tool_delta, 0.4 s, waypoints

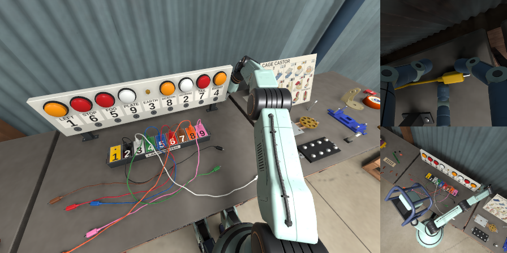R 203 547 724, -33 92 23, 76 40 -52, 35, tips 0 -26 147, 22 12 147, -23 12 147. Base. Head -18 50. Camera 567, 0 76 65, 100 0 0

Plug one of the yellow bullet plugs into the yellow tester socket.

R500502499500500500465t500519492i476487488m524487488 B500500500 E500500
